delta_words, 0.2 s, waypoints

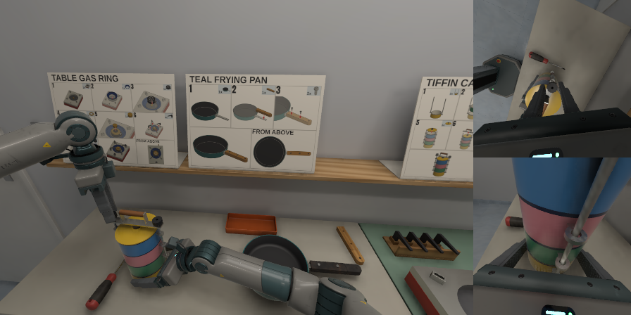R -297 640 419, -84 50 23, 27 0 96, 115. L -364 414 428, 0 100 0, -41 0 91, 35. Base. Head 5 28. Camera 666, 0 47 88, 100 0 0

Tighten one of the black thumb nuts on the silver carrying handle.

R right 0 tipaway 0 close 10 L down 1 tipaway 0 B500500500
